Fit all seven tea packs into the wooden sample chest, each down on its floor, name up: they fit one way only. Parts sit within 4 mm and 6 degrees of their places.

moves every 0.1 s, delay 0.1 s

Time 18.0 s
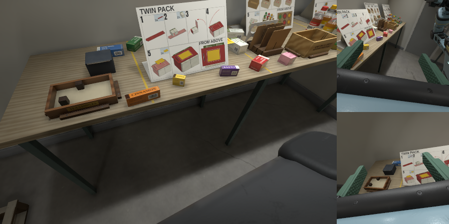C549 R550492328437507577577510563110e634548284 L443527279579508560561496421110e402599230 E475549

hold
R500496499 L500496499e491495492
R501488498e501490498 L501488499501500500500e478484479
R501479497501500500500e502481496 L501479498e472472472
R501474497e504473492 L501473498501500501500e473464472
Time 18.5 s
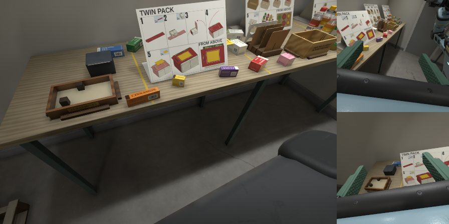C549 R550491328437506577577510563110e634548285 L443526280579507561561497421110e397599227 E475549

R500474499e505471491 L501473499e479462475
R500476500e503473493 L500476500e484465475
R500481501e501479496 L500481501e488469474
R498490503e498490502 L500489501499500499500e493475472
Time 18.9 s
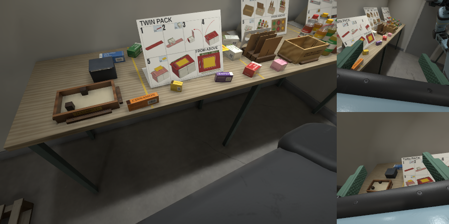C549 R548492332437506577577509563110e634546286 L441526284579508561561498421110e384592219 E475549

R498499504499500500500 L499499502e494485478
R499503503 Le495495489
hold
L500497499500500500500
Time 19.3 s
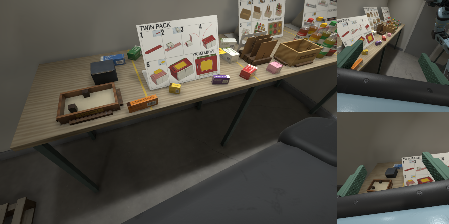C549 R546496336437507577577510563110e632550289 L440530287579508561561496421110e382592214 E475549

hold
R500499500 E503500
E521498
E550494
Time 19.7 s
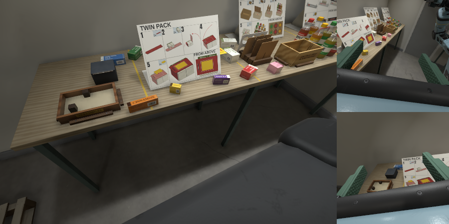C549 R547495335437507578578510562110e633549288 L440530287579508560561496421110e381592215 E475549

E578491
E589490
E577492
E549495
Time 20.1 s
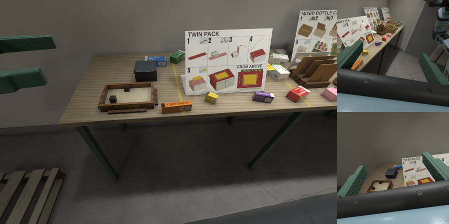C547 R578496316464507593593510536110e645550244 L461530302594508533534496406110e384592252 E493547

hold
hold
hold
hold
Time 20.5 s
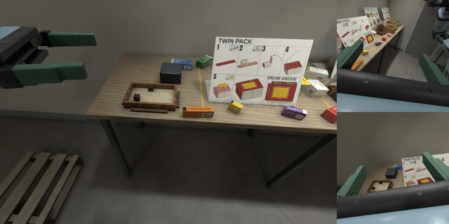C546 R588496305475507597597510524110e646550227 L471531306597508522522496403110e388593266 E500546

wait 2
R499515505498499499500 L502513508500497503495
R499531510496497498500 L504527517499493506489
R498543514495496497500 L505537524498490508500
R498548515495496497500 L506542526497488508494
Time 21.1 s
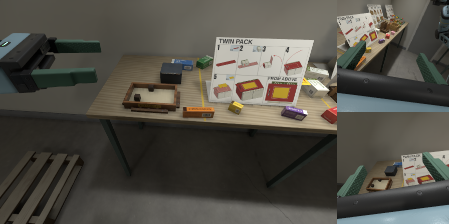C546 R588503307473510596596509526110e645557231 L472536310596512526527497404099e387594264 E500546

R497552515495496497500 L505545527497487509500
R497552515494496496500 L505545527497487509494
R498551515494496496500 L505545526496487509500
R498551516494496496500 L505545526496487509496
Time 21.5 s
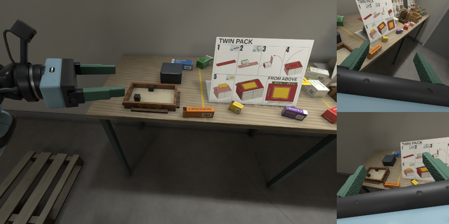C546 R587524314468519593595507531110e639578236 L474555321587525542544498410087e386597260 E500546

R498552516494496496500 L504546526495487508500
R497552515494496496500 L504546526495488508497e515513499
R497552515495496496500 L504546525495488508500
R498552515495496496500 L503546524494488508500
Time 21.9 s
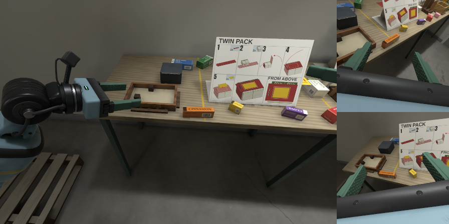C546 R586550322463530588593503537110e632594230 L476578334572540556562499421080e393603260 E500546

R498553515495495496500 L503547524494488507500
R498551514495495496500 L504545524494488506500
R498548513495496497500 L503542521494489506500
R499543512495497497500 L502537518494491505500
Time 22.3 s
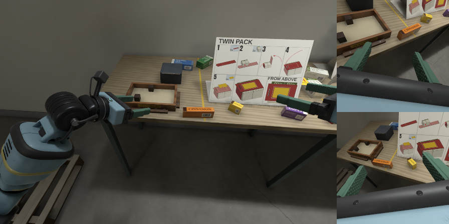C546 R585570328460537584590501543110e629599227 L478595343559551563573499432080e398607260 E500546

R499534510496497497500 L502530514496493504500
R499525507498498498500 L502522510497494503500
R499513503499499499500 L501511505
L500503502
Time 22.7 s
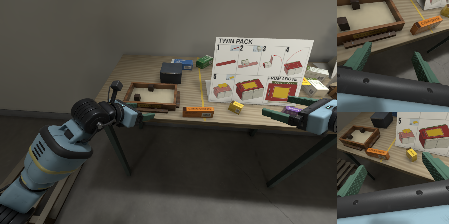C546 R584585332458543580588500547110e627602225 L479608349548558565581500441080e405610261 E500546

hold
hold
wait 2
B500499500
B501497500
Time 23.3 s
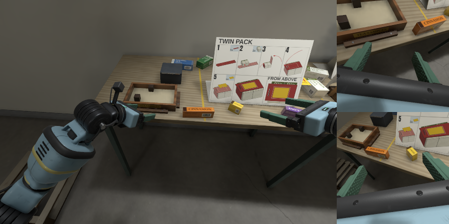C546 R584586332458544579588500547110e626602225 L479609350547559566581500441080e405610261 E500546

B502493499
B503489498
B504485498
B506481498
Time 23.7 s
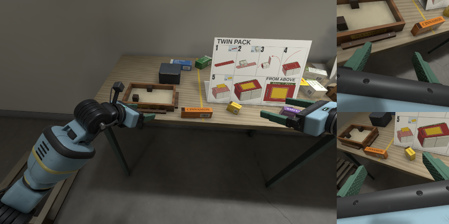C546 R584586332458544579588500547110e628602225 L479609350548559566581500441080e406610262 E500546

B507478497
B507475496
B508472496
B509470496
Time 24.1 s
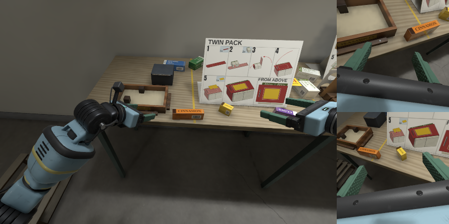C546 R584586332458544579588500547110e627602225 L479609350547559566581500441080e405610261 E500546

B509468496
B510466496
B511464496
B511462495
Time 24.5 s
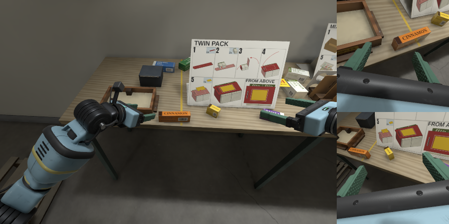C546 R584586332458544579588500547110e629602226 L479609350547559566581500441080e408610262 E500546

B511461495
B511461495
B511461495
B511461495
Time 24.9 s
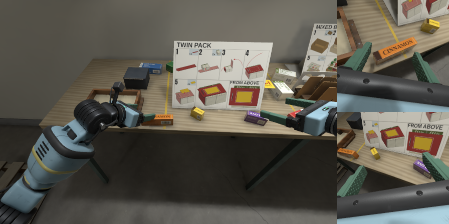C546 R584586332458544579588500547110e628602226 L479609350547559566581500441080e407610262 E500546

B511462495
B511463495
B510464495
B509466495
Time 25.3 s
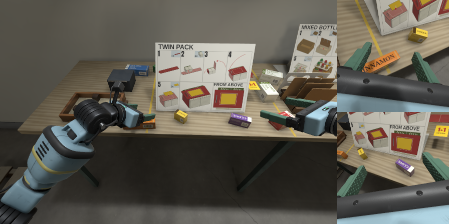C546 R584586332458544579588500547110e626602225 L479609350547559566581500441080e405610261 E500546

B509469496
B509471496
B508474497
B507476497
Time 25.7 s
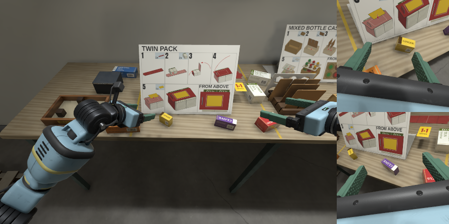C546 R584586332458544579588500547110e626602225 L479609350547559566581500441080e405610261 E500546

B506480497
B505483498
B504487498
L499500500 B502490499
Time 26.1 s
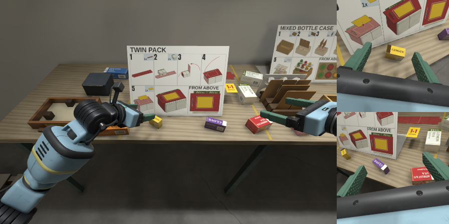C546 R584586332458544579588500547110e626602225 L479609350547559566581500441080e405610261 E500546

B501494499
hold
hold
hold
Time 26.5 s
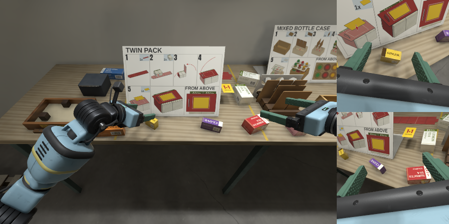C546 R584586332458544579588500547110e626602225 L479609350547559566581500441080e405610261 E500546

hold
hold
L506511505500501500496
L512522510500501500493
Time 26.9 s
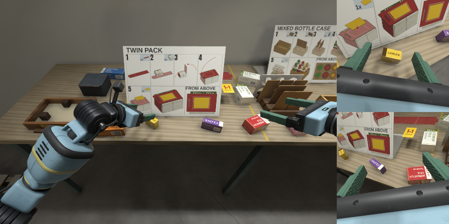C546 R584586332458544579588500547110e626602225 L479609350547559566581500441080e405610261 E500546

L514528511500501500500
L511527510500501500497
L507523507
L504518504500500500496
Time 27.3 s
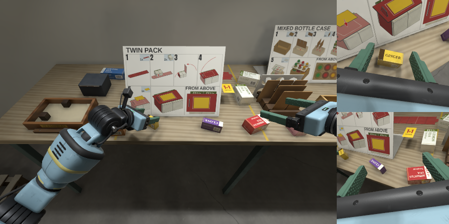C546 R584586332458544579588500547110e626602225 L484620354549559565580500440070e410612261 E500546

L502511502
L501505501
hold
hold
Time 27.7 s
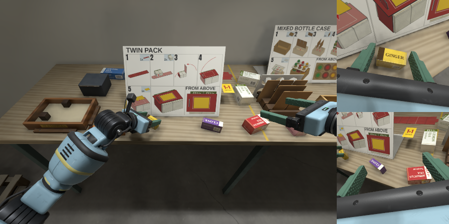C546 R584586332458544579588500547110e626602225 L485625355549559565580500440066e412614261 E500546

L500500500500500500486
hold
hold
hold
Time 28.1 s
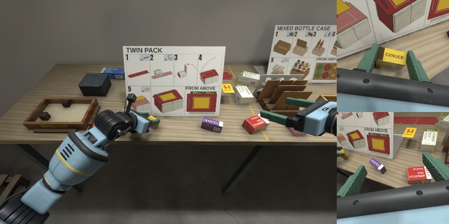C546 R584586332458544579588500547110e626602225 L485625355549559565580500440054e412614261 E500546

L500498500
L499487500500501500500
L497474499500502500500
L491469497500507500500
L485472495500512500500
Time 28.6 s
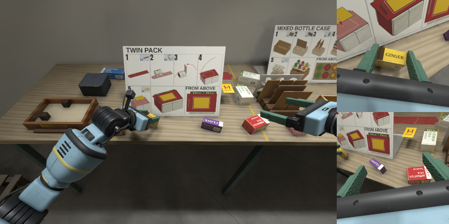C546 R584586332458544579588500547110e626602225 L484620355550559564579500439054e410612262 E500546

L480478494500516500500
L478484492500517500500
L476488492501518500500
L477489492501518500500
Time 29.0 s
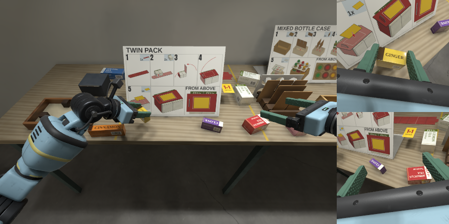C546 R584586332458544579588500547110e626602225 L477610353561559552565500424054e399604265 E500546

L477490492500518500500
L477490492500518500500
L476491492500518499500
L476492492500517499500
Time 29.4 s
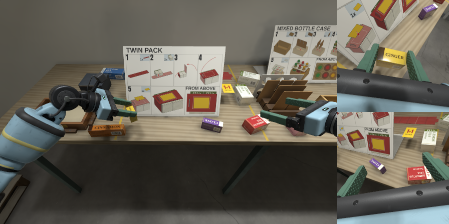C546 R584586332458544579588500547110e626602225 L466606349573559535543501410054e391597265 E500546

L475492492500517500500
L476493491501518500500
L477494492501516500500
L480495493500514500500
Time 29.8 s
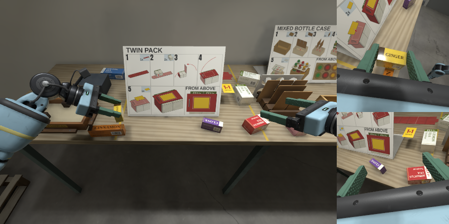C546 R584586332458544579588500547110e626602225 L455602346580559515518500402054e388592267 E500546

L484496495500511500500
L489498496500509500500
L494500498
hold
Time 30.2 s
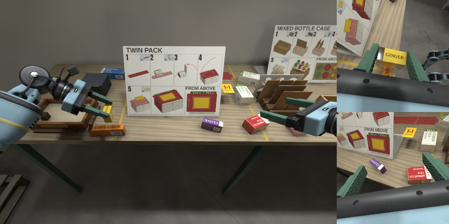C546 R584586332458544579588500547110e626602225 L448601343581558501500500400054e388589269 E500546

L500500500
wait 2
B500502500
B501505500
B502509500
